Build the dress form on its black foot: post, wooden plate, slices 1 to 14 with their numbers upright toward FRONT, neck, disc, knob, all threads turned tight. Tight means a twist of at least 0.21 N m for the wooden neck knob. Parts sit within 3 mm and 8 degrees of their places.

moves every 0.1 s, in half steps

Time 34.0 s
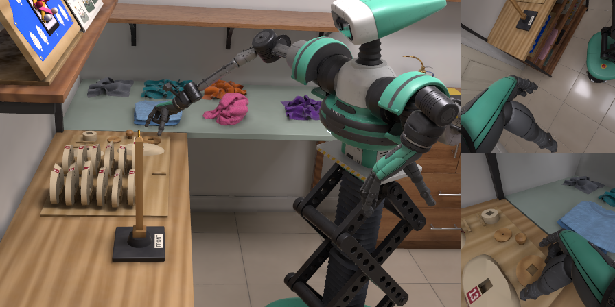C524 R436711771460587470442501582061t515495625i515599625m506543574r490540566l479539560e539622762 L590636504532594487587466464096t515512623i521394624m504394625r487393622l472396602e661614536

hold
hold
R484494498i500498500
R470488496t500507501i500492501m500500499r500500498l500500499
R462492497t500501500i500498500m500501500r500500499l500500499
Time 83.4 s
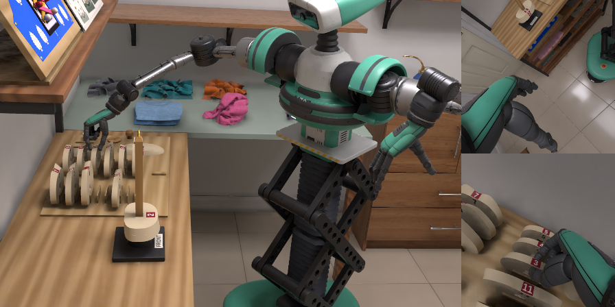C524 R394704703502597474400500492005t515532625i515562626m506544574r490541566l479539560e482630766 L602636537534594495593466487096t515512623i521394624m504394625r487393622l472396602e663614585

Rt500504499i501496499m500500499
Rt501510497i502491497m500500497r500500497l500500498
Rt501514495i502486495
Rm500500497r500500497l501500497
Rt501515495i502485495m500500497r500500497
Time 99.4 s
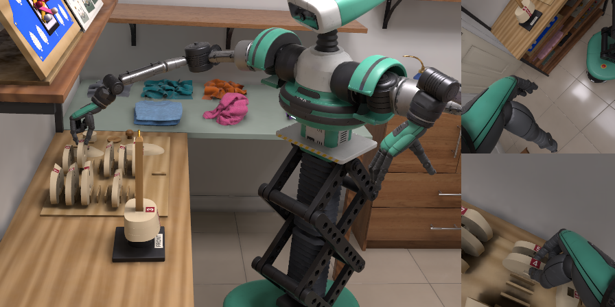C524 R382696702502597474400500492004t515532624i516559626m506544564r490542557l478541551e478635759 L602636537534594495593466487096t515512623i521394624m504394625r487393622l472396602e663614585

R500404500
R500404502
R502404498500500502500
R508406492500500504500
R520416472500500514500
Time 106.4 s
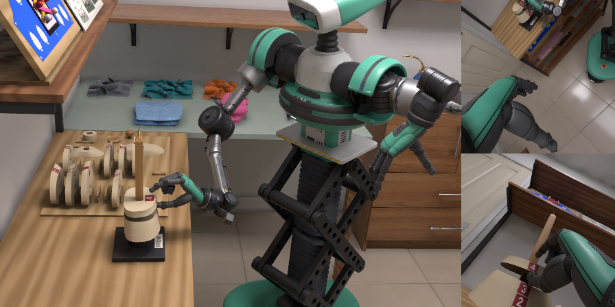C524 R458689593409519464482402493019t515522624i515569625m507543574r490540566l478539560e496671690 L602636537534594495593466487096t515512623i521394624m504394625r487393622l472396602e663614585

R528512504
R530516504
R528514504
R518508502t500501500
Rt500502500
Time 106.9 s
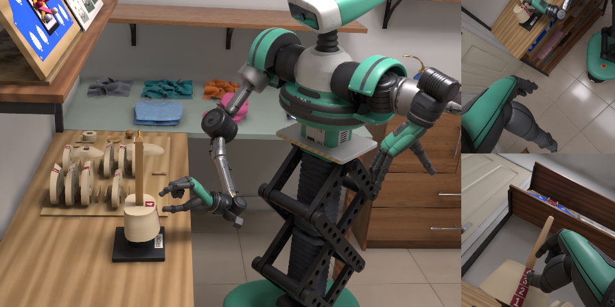C524 R464692594409519464482402494019t515523624i515569625m507543574r490540566l478539560e499673689 L602636537534594495593466487096t515512623i521394624m504394625r487393622l472396602e663614585

hold
hold
R508486518
R515472538502500498500t500499500i500501500
R505458564502502492500
R483452578502502486500
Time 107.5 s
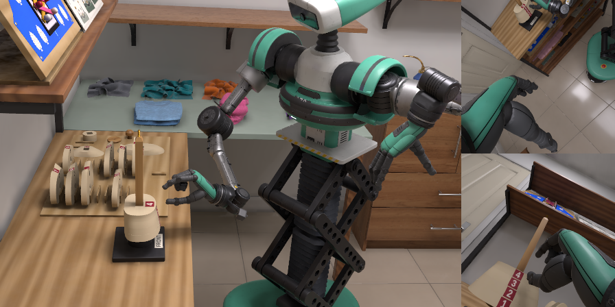C524 R466688600409522465479402492018t515523624i515570625m507543574r490540566l478539560e494673697 L602636536534594495593466487096t515512623i521394624m504394625r487393622l472396602e663614585

R453454587502504478500e441478593
R429462585504504472500e443468595
R417466583504504468500e449462595
R415466583504504468500e459458597
R415466585502504468500e465452594
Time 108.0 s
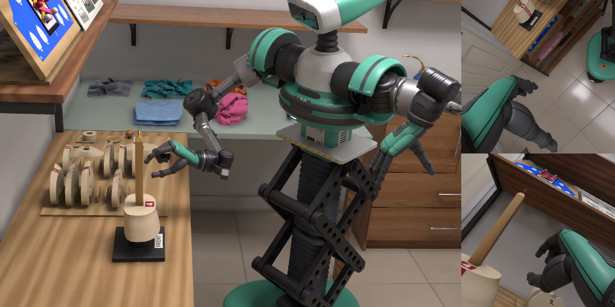C524 R450679621416544469456410491019t515523624i515570625m507543574r490540566l478539560e481665721 L602636537534594495593466487096t515512623i521394624m504394625r487393622l472396602e663614585

R415466585504506468500e471446592
R417470583504504468500e477442590
R417472583504504466500e483436588
R415480583504504466500e491432586
R413484585504504466500e497430580
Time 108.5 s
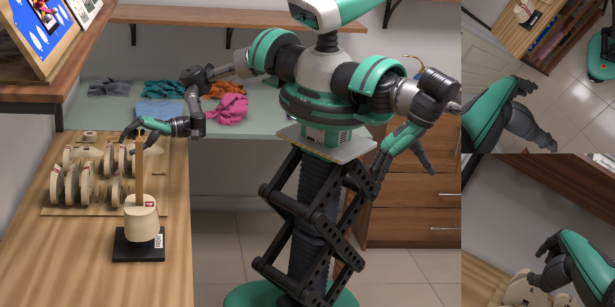C524 R430673642431567473432427490019t515523624i515570625m507543574r490540566l478539560e476650743 L602636537534594495593466487096t515512623i521394624m504394625r487393622l472396602e663614585

R411492585502502466500e505430576
R411500585502502466500e509434568
R411508585502502466500
R413516585502502466500
R413522585502502466500
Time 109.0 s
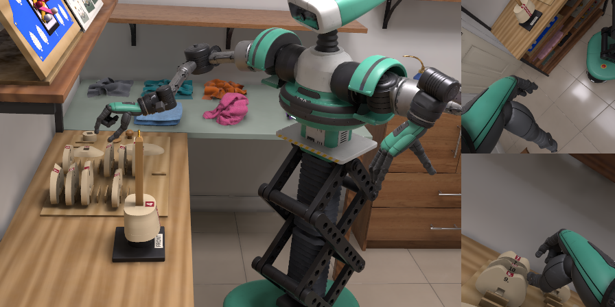C524 R408675664453585475414450491019t515523624i515570625m507543574r490540566l478539560e478635759 L602636537534594495593466487096t515512623i521394624m504394625r487393622l472396602e663614585

R413528583502502466500
R415534581500500466500
R417540579500500466500
R417544579498500468500
R417546577498502468500
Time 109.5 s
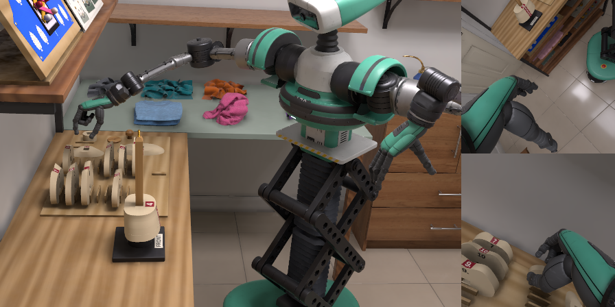C524 R388684684479595475403477492019t515523624i515570625m507543574r490540566l478539560e479632761 L602636537534594495593466487096t515512623i521394624m504394625r487393622l472396602e663614585

R417546577500502468500
R423544573500500470500
R439536559500500476500
R457526543500500484500
R478514522502500492500
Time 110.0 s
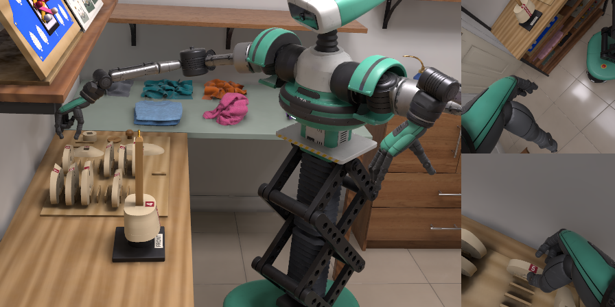C524 R372693700501596474400499492019t515523624i515570625m507543574r490540566l478539560e473638749 L602636537534594495593466487096t515512623i521394624m504394625r487393622l472396602e663614585

hold
hold
R502500500500500500500
hold
hold
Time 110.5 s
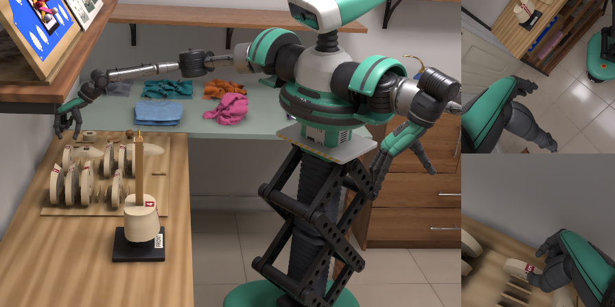C524 R371694701502597474400500492019t515523624i515570625m507544574r490540566l478539560e473638747 L602636537534594495593466487096t515512623i521394624m504394625r487393622l472396602e663614585

hold
R500522500
R500544500e498508488
R500556500
R498546500
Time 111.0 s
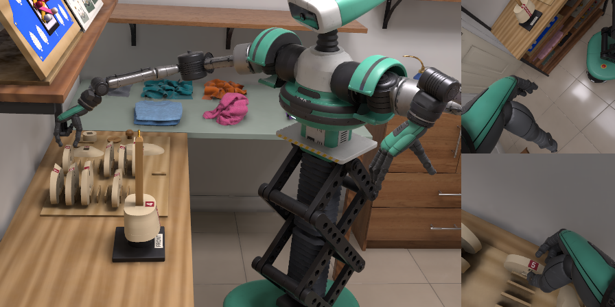C524 R371702701502597474400500492019t515523624i515570625m507543574r490540566l478539560e472639745 L602636537534594495593466487096t515512623i521394624m504394625r487393622l472396602e663614585

R500530500
hold
hold
Rt500503500i500497500
Rt500505500i500495500
Rt500505500
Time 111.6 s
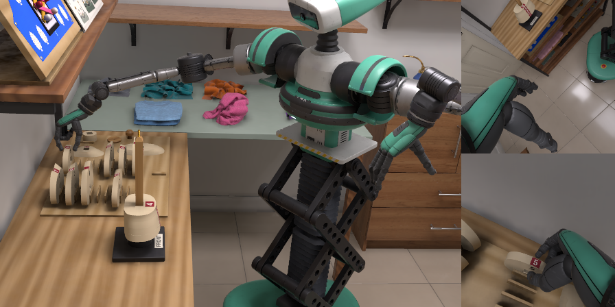C524 R371705701502597474400500492015t515525624i515568625m507543574r490540566l478539560e472641744 L602636537534594495593466487096t515512623i521394624m504394625r487393622l472396602e663614585

Rt500505500i500495500
Rt499504500i500495500
Rt499504500i500495500
Rt500504500i501495500
Rt500505500i500495500
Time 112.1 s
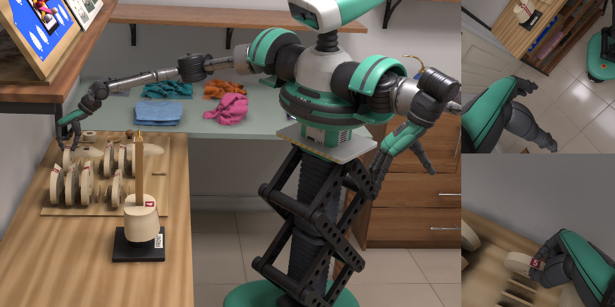C524 R371705701502597474400500492006t515531625i515562626m507543574r490540566l478539560e472641744 L602636537534594495593466487096t515512623i521394624m504394625r487393622l472396602e663614585

Rt500502499i500497499
Rt501508497i501492497m500500498r500500499l501500498
Rt501513495i502487495m500500497r500500497
Rt501515495i502487495m500500497l501501497
Rm500500497r500500497
Ri502487495m500500497r500500497l501500497
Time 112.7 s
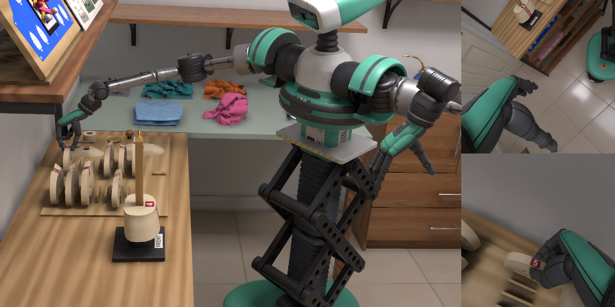C524 R371705701502597474400500492004t515533624i516560625m507544571r490540563l479540557e472641744 L602636537534594495593466487096t515512623i521394624m504394625r487393622l472396602e663614585

Rm500500497l500500498
Rm500500497r500500497l500500498
Rt502514496i502487496m500500497r500501497l500500498
hold
R502486500m500500497r500501497l500501498
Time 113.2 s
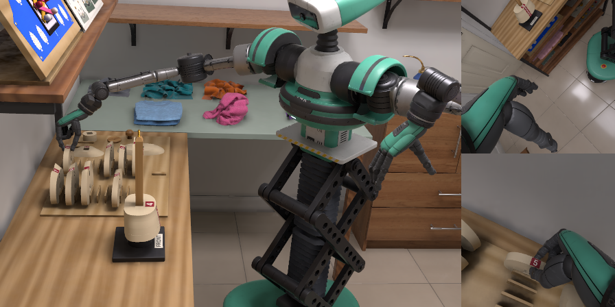C524 R371705701502597474400500492004t515533624i516560625m507544566r490541558l479540553e472641744 L602636537534594495593466487096t515512623i521394624m504394625r487393622l472396602e663614585

R502462500
R504434498500500502500m500500497r500501498l500501498
R508414492500500504500
R512404484500500508500
R518402478500500510500m500501499r499502499l500501500
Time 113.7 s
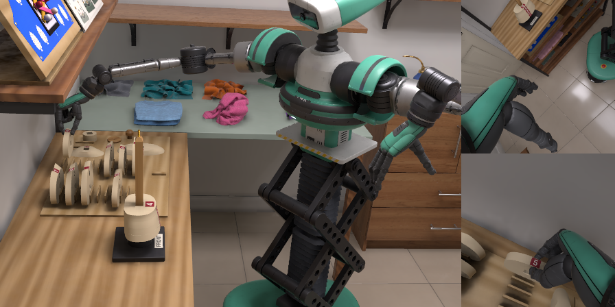C524 R373687699498597474400496492004t515533624i516560625m507544563r490542556l478541551e473635750 L602636537534594495593466487096t515512623i521394624m504394625r487393622l472396602e663614585

R526404468500500516500
R533406458500500520500
R545412445498500526500
R553416433498500532500
R561430423501500538500
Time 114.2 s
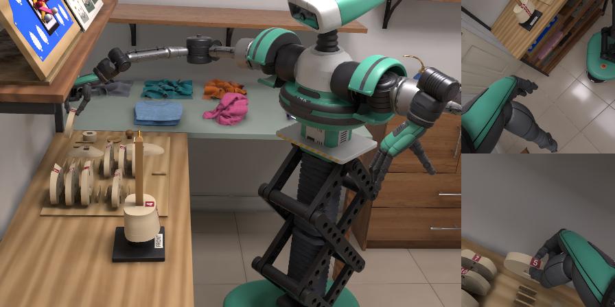C524 R382664686477594475404474493004t515533624i516560625m507545563r490543556l478542551e477629760 L602636537534594495593466487096t515512623i521394624m504394625r487393622l472396602e663614585

R567442415501500540500
R571452411499500540500
R573456411499500542500
R577460411499500542500e488516476
R579462413499500542500
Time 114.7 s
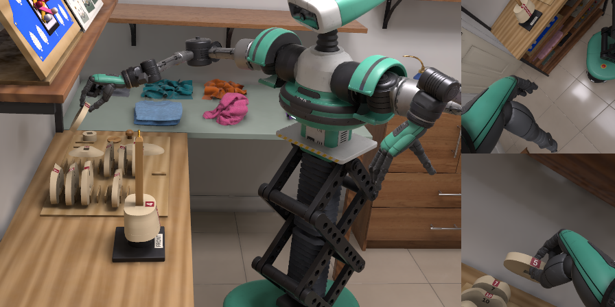C524 R399653664445580475419442493004t515533624i516560625m507545563r490543556l478542551e477630759 L602636537534594495593466487096t515512623i521394624m504394625r487393622l472396602e663614585

R583464413497500540500
R585468415497498540500
R589470417497498538500
R589472421497498538500e483542434
R591474423496498536500e487542428
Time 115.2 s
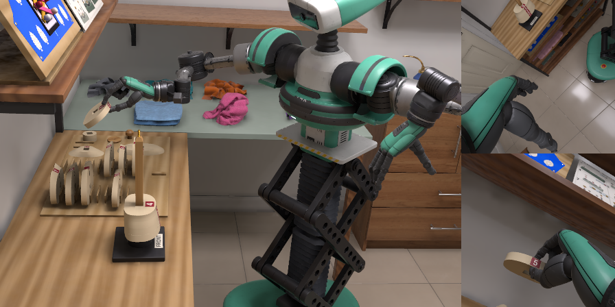C524 R420644644423557472442419494004t515533624i516560625m507545563r490543556l478542551e473640746 L602636537534594495593466487096t515512623i521394624m504394625r487393622l472396602e663614585

R593476423496498536500e491544422
R595478423496498534500e495542418
R595482425496498534500e499538414
R595480427496498532500e503532414
R595480427496496532500e509528412
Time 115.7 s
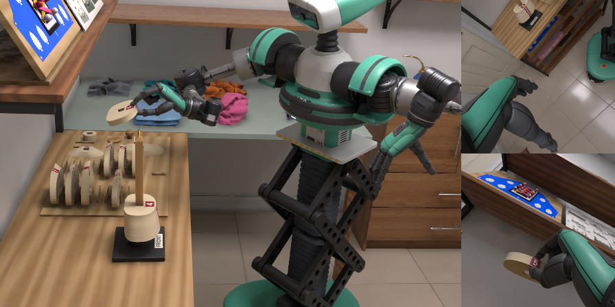C524 R443638624410532469468405496004t515533624i516560625m507545563r490543556l478542551e472650725 L602636537534594495593466487096t515512623i521394624m504394625r487393622l472396602e663614585

R593480423494496534500e513524410
R587484419494496534500e517520406
R565490409494496530500e521514404
R533500396496496526500e525506406
R507506400496496522500
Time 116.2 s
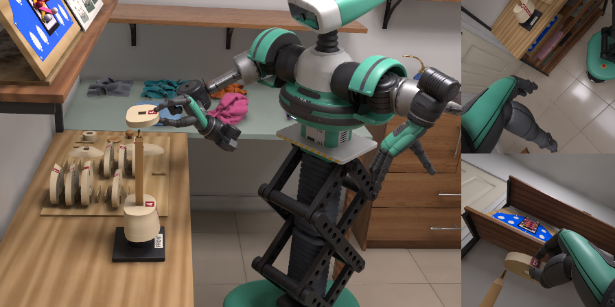C524 R458635601406506465494400499004t515533624i516560625m507545563r490543556l478542551e476654702 L602636537534594495593466487096t515512623i521394624m504394625r487393622l472396602e663614585

R497508420498496516500
R495506452498496510500
R498502480
hold
hold
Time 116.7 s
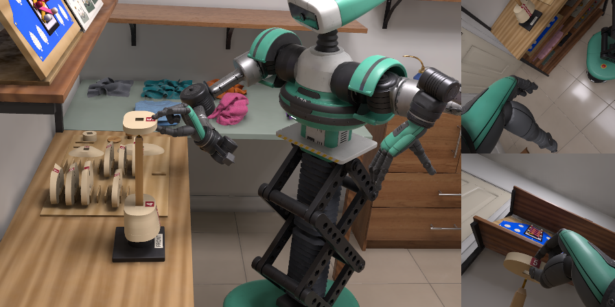C524 R458635593407500464500400500004t515533624i516560625m507545563r490543556l478542551e480654692 L602636537534594495593466487096t515512623i521394624m504394625r487393622l472396602e663614585

hold
R498514500500500502500
R498530500498502504500
R498538500498502504500
R500534500
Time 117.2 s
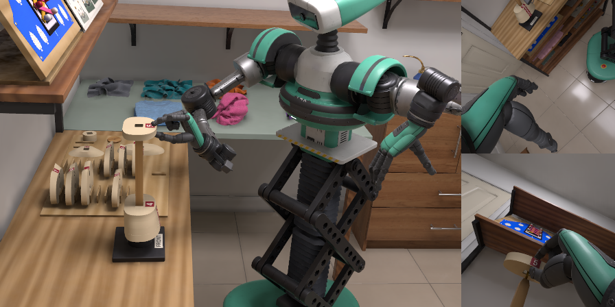C524 R458640593407497464502400501004t515533624i516560625m507545563r490543556l478542551e481656692 L602636537534594495593466487096t515512623i521394624m504394625r487393622l472396602e663614585

R500532500500500502500
R500532502
R500530502
R500528500t501510497i502489496
R500516500t500503499i500496499e502500496
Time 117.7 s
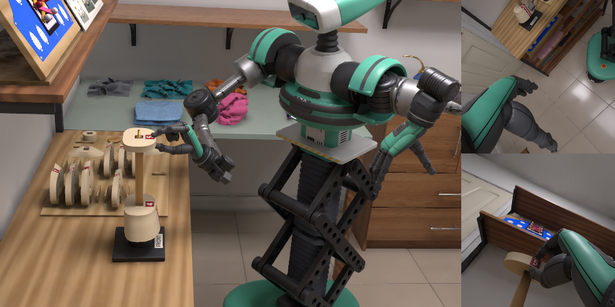C524 R458648593407497464503400501004t515533624i516560625m507545563r490543556l478542551e483659692 L602636537534594495593466487096t515512623i521394624m504394625r487393622l472396602e663614585

R500506500t500499500i500501500
Rt500499500i500502500
Rt500499500i500502500
Rt500498500i500502500
Rt500494500i499505500m500500502r500499501l500499501
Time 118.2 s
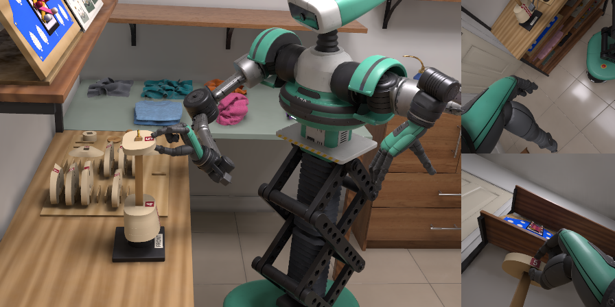C524 R458648593407497464503400501009t515530624i515563626m507545563r490543556l478542551e483658691 L602636537534594495593466487096t515512623i521394624m504394625r487393622l472396602e663614585

Rt500493500i499506500l500500503
Ri500505500m499499507r500498506l500499504
Rm499499504r500499504l501497504
Rm500499507r500499507l501498505
Rm500500505r500499505
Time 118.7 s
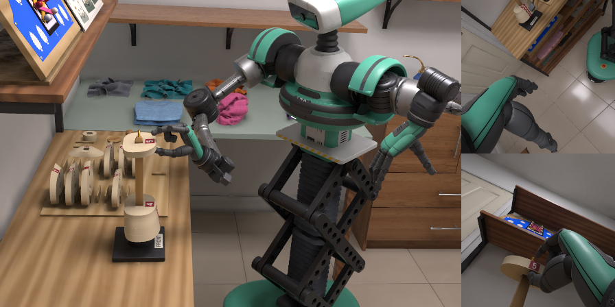C524 R458648593407497464503400501018t515524624i515569626m506543570r490541563l478539557e483658691 L602636537534594495593466487096t515512623i521394624m504394625r487393622l472396602e663614585

R500502500m500500505r500499504l501500502
R500520500l501500501
R500544500500500498500r500500501
R500568500502500498500l500500501
R500582500502500498500
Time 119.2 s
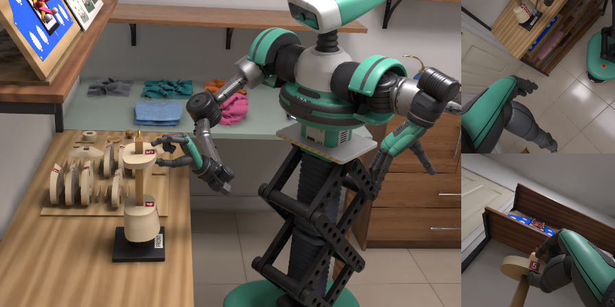C524 R457658593407498464502400501018t515524624i515569626m506544574r490540566l479539559e486661691 L602636537534594495593466487096t515512623i521394624m504394625r487393622l472396602e663614585

R502590500
R502590500500500496500e534526484
R502588500e534522482
R500580500502500496500e534520482
R498560500504500490500
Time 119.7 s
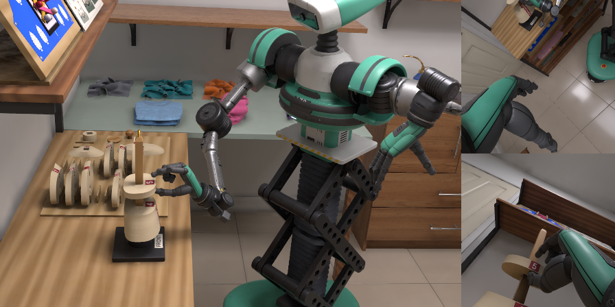C524 R458680593407500464500400500018t515524624i515569626m506544574r490540566l478539560e494668687 L602636537534594495593466487096t515512623i521394624m504394625r487393622l472396602e663614585

R494530500506500484500
R492514500508500482500
R492510502508500484500
R500510502506500486500
R510512502
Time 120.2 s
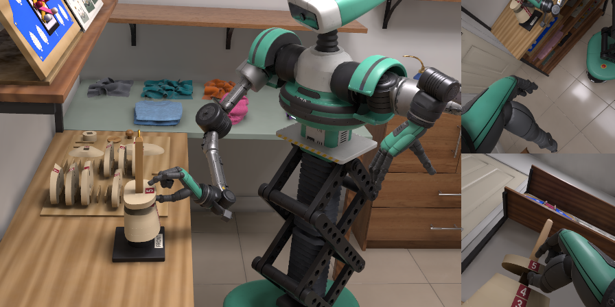C524 R457684593408515465486401495018t515524624i515569626m506544574r490540566l478539560e494669689 L602636537534594495593466487096t515512623i521394624m504394625r487393622l472396602e663614585

R522512502502500496500
R528514504
R530514504
R526514504
R516508502
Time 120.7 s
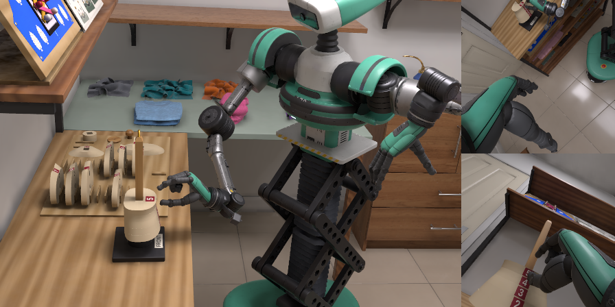C524 R463688594408516465485401494018t515524624i515569626m506544574r490540566l478539560e496671689 L602636537534594495593466487096t515512623i521394624m504394625r487393622l472396602e663614585

hold
hold
R512486516
R522472536500500498500t501502500i500497500
R517464564502500492500
R499466584504502482500t501507499i501493498m500500499r500500499l501500499e451490581
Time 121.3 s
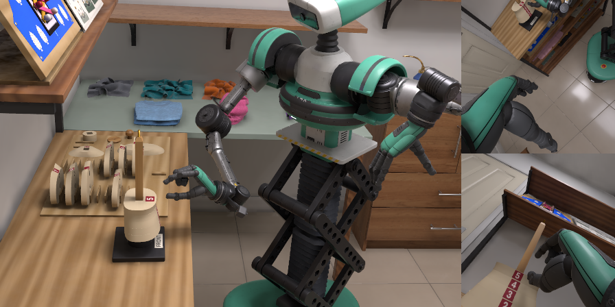C524 R467684600408518465483402493016t515525624i515568626m506544574r490540566l478539560e492671696 L602636536534594495593466487096t515512623i521394624m504394625r487393622l472396602e663614585

R473474598506506472500t500503500i500498500m500500501r501500500l501500500e447484595
R453484605508508466500t500503499i500495499m499500500r500500499e451478603
R443492607509508462500t499499501i499501501m500500501r500500501e457474609
R441490607511508462500t500502500i500498500r499500500
R443490607511508462500t501508498i501494498m500500498r500500498l500500498
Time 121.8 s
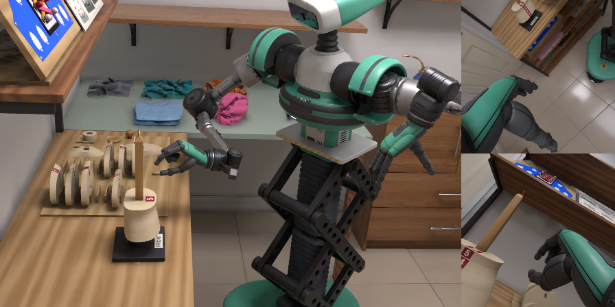C524 R457681626416546472455411488010t515528624i516564625m506543574r490540566l479539560e481666722 L602636537534594495593466487096t515512623i521394624m504394625r487393622l472396602e663614585

R443490607509508462500t500499500i500502500m500500501r500500501l500500501
R443490607509508460500t499497501m500500501r500500501l500500501e481436606
R441492607511508460500i499505501l500500501e485422604
R441492607511508460500e495414602
R441496607511508460500e505408598
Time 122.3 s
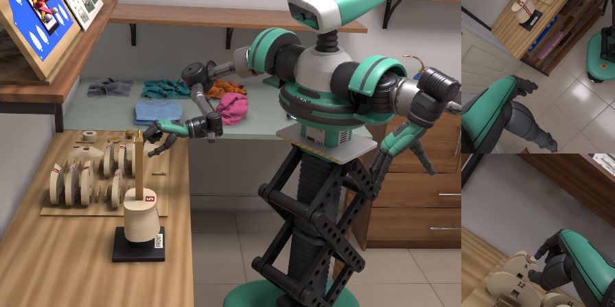C524 R443680653435574482427433485011t515528625i516565625m506543575r490540566l479539560e477649749 L602636537534594495593466487096t515512623i521394624m504394625r487393622l472396602e663614585

R443498605509508460500
R441502603509508460500
R443508601509508460500
R443514601511508460500
R443522601509508460500
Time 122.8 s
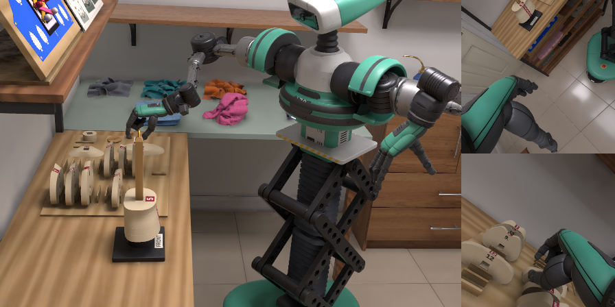C524 R430682679463593493408463486012t515528625i515565625m506543575r490540566l478539560e483626768 L602636537534594495593466487096t515512623i521394624m504394625r487393622l472396602e663614585

R443530599507508460500
R445538593507508460500
R449542587505508462500
R461540569504506468500
R473532548504504478500
